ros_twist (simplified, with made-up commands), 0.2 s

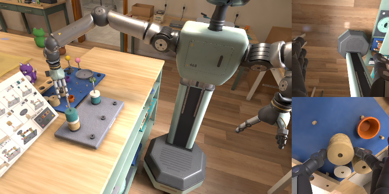R 289 -791 922, 1 0 -100, 70 71 1, 47, tips 0 -34 145, 23 90 139, 0 31 146, -23 91 139. L 416 250 1089, 0 0 -100, 0 -100 0, 126, tips 0 76 145, 23 -74 147, 0 -74 147, -23 -74 147. Base. Camera 987 -59 1611, -75 -21 -63, -31 95 7

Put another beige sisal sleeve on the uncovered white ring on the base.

right_twist: {linear: {x: -0.009, y: 0.061, z: 0.139}, angular: {x: 0.01, y: 0.01, z: -0.17}}
right_gripper: {position: 0.032}
right_thumb: {thumb_x: 0.000, thumb_y: 0.000, thumb_z: 0.000}
right_index: {index_x: 0.000, index_y: -0.036, index_z: 0.021}
right_middle: {middle_x: 0.000, middle_y: 0.000, middle_z: 0.000}
right_ring: {ring_x: 0.000, ring_y: -0.020, ring_z: 0.009}
left_twist: {linear: {x: 0.000, y: 0.000, z: 0.000}, angular: {x: 0.00, y: 0.00, z: 0.00}}
left_gripper: {position: 0.126}
left_thumb: {thumb_x: 0.000, thumb_y: 0.000, thumb_z: 0.000}
left_index: {index_x: 0.000, index_y: 0.000, index_z: 0.000}
left_middle: {middle_x: 0.000, middle_y: 0.000, middle_z: 0.000}
left_ring: {ring_x: 0.000, ring_y: 0.000, ring_z: 0.000}
cmd_vel: {linear: {x: 0.000, y: 0.000}, angular: {z: 0.00}}
